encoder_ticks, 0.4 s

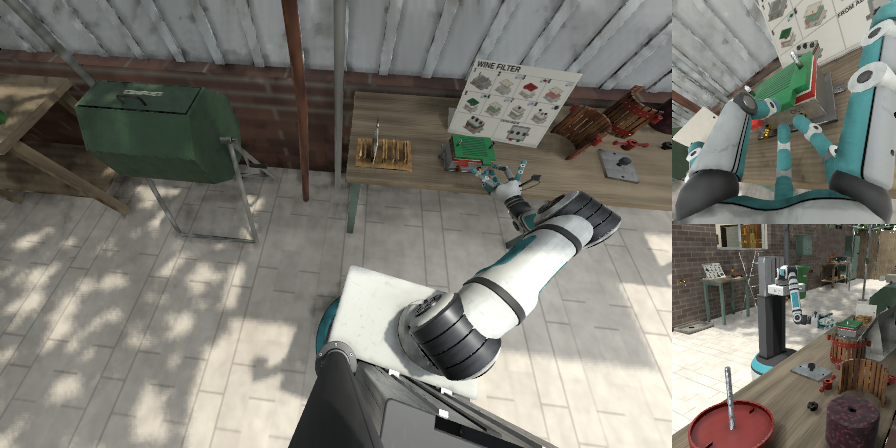R joints 36 77 69 -70 -74 -148, 775 -241 78, 88 47 -5, -5 0 -100, 24, tips 0 -19 147, 111 -36 131, 12 16 147, -12 16 147, -112 -37 129. Torso joints 660. Base. Camera 2 203 825, 41 13 -90, 29 -96 0
2459,2927,2834,1256,1207,368,24,0,-19,147,111,-36,131,12,16,147,-12,16,147,-112,-37,129,660,0,0,2048

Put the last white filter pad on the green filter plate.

2439,2796,2989,1313,1316,428,22,0,-19,147,112,-36,130,12,15,147,-11,15,146,-113,-36,130,660,0,0,2048
